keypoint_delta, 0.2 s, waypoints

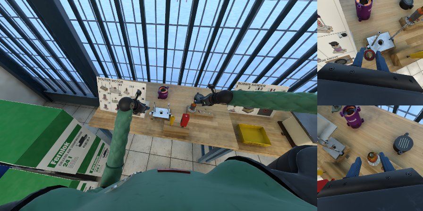R 302 616 523, -39 75 53, 81 0 59, 54. L -94 626 472, 42 76 50, 76 1 -65, 33. Base. Head -8 52. Camera 799, 0 79 61, 100 0 0

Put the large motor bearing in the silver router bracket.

R500500500 L529458521472499525521499480 B500500500
